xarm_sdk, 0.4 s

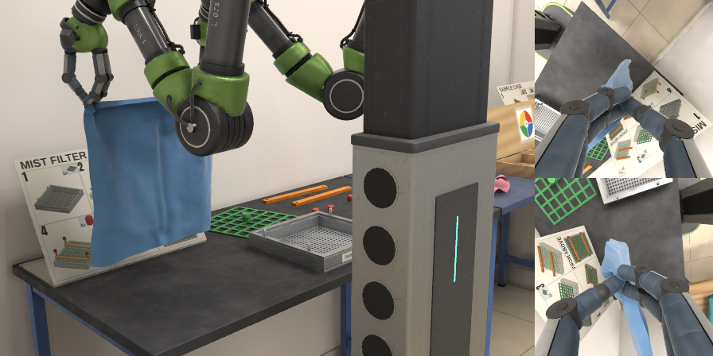R 435 5 422, 0 1 -100, -98 18 0, 0, tips 0 -9 144, 12 2 145, -12 4 144. L 436 302 424, 0 1 -100, 82 57 0, 0, tips 0 5 145, 12 -1 146, -12 -5 147. Base. Camera -708 887 559, 72 -65 -24, -68 -74 -3
right.set_servo_cartesian([434.7, 4.5, 421.7, 180.0, 0.5, -100.4])
right.set_gripper_position(0)
right.move_thumb(0.0, -9.1, 143.6)
right.move_index(11.5, 1.5, 145.1)
right.move_middle(-11.5, 3.6, 144.4)
left.set_servo_cartesian([436.3, 302.4, 424.0, 179.8, -0.3, 125.0])
left.set_gripper_position(0)
left.move_thumb(0.0, 5.1, 145.0)
left.move_index(11.5, -1.1, 145.9)
left.move_middle(-11.5, -4.6, 146.7)
base.move(0.0, 0.0, 0.0)

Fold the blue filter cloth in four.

right.set_servo_cartesian([435.7, 15.1, 421.6, 180.1, 0.0, -100.3])
right.move_thumb(0.0, 10.1, 133.5)
right.move_index(11.5, -13.1, 137.2)
right.move_middle(-11.5, -9.7, 138.0)
left.set_servo_cartesian([437.3, 313.5, 421.1, 180.1, 0.0, 125.1])
left.set_gripper_position(1)
left.move_thumb(0.0, -19.1, 130.3)
left.move_index(11.5, 15.6, 136.5)
left.move_middle(-11.5, 15.1, 136.3)
base.move(0.2, 1.6, 0.1)
